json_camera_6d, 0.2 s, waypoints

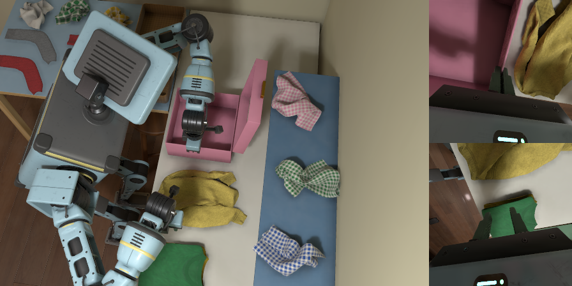R -152 274 1487, 1 44 90, 99 11 -7, 40. L -66 18 1686, 2 44 90, -15 89 -43, 4. Base. Camera 2399, -1 -44 -90
{"right": {"position": [-0.152, 0.274, 1.487], "rotation": [0.133, -0.891, 0.435, 0.991, 0.114, -0.070], "gripper": 0.040}, "left": {"position": [-0.066, 0.018, 1.686], "rotation": [0.988, 0.128, -0.082, -0.151, 0.888, -0.433], "gripper": 0.004}, "base": [0.000, 0.000, 0.000]}

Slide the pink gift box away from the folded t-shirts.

{"right": {"position": [-0.152, 0.274, 1.487], "rotation": [0.133, -0.890, 0.435, 0.991, 0.114, -0.070], "gripper": 0.040}, "left": {"position": [-0.062, -0.001, 1.696], "rotation": [0.989, 0.123, -0.080, -0.146, 0.893, -0.426], "gripper": 0.000}, "base": [0.000, 0.000, 0.000]}
